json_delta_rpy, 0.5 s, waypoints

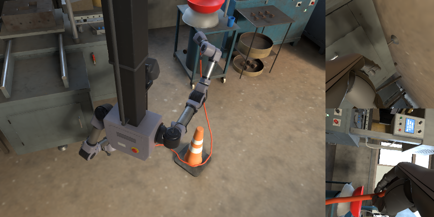R 761 -132 1068, 92 -4 -40, 18 93 33, 4, tips 20 42 121, 22 62 126, 5 61 125, -11 37 59, -27 36 55. L 33 486 257, -82 55 -15, -57 -80 19, 96, tips 15 12 123, 26 -105 124, 5 -106 125, -16 -106 122, -40 -102 103. Base. Camera -795 -486 2003, 64 25 -72, 40 -91 4

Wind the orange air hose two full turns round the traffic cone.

{"right": {"position": {"x": -104.8, "y": 98.2, "z": -46.5}, "rotation": {"roll": 8.3, "pitch": 2.5, "yaw": 21.8}, "grip": 0.00, "thumb": {"thumb_x": 1.0, "thumb_y": 7.1, "thumb_z": -2.0}, "index": {"index_x": -0.6, "index_y": -2.9, "index_z": -0.8}, "middle": {"middle_x": 0.0, "middle_y": -11.7, "middle_z": -5.9}, "ring": {"ring_x": 0.3, "ring_y": 0.0, "ring_z": 0.7}, "little": {"little_x": 0.4, "little_y": 0.1, "little_z": 0.0}}, "left": {"position": {"x": 0.4, "y": 0.5, "z": 0.1}, "rotation": {"roll": -0.2, "pitch": -0.2, "yaw": 0.0}}, "base": {"forward": -0.2, "left": 0.1, "turn_left": 0.0}}
